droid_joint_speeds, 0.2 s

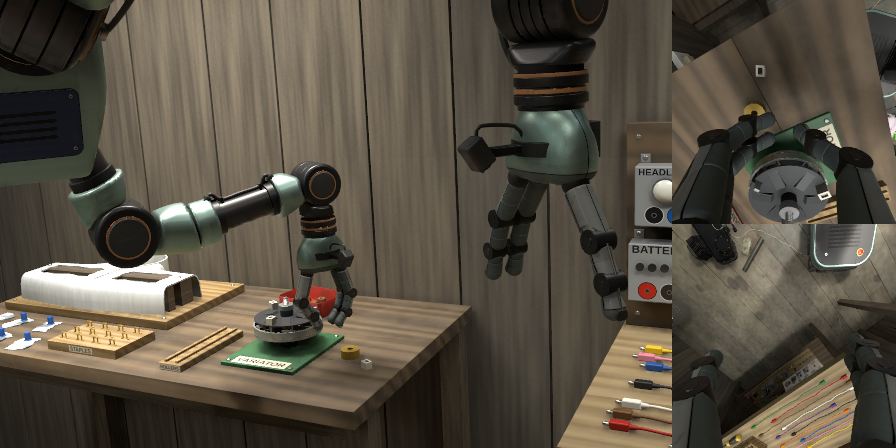R joints -30 130 108 -61 50 108, 448 -432 1120, 0 0 -100, 0 100 0, 126, tips 0 -75 146, 12 74 147, -12 74 147. L joints 14 2 87 3 -101 10, 497 248 883, 1 -2 -100, -98 -17 0, 18, tips 0 18 146, 12 -17 147, -12 -17 146. Torso joints 836. Base. Camera 28 -981 1323, 37 91 -21, 92 -39 -7

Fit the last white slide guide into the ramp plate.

[0.00, 0.00, 0.00, 0.00, 0.00, 0.00, 0.00, 0.000, 0.000, 0.000, 0.000, 0.000, 0.000, 0.000, 0.000, 0.000, 0.39, -0.36, -0.78, -0.38, 0.37, 1.04, 0.86, 0.000, 0.000, 0.000, 0.000, 0.000, 0.000, 0.000, 0.000, 0.000, 0.000, 0.000, 0.000, 0.00]
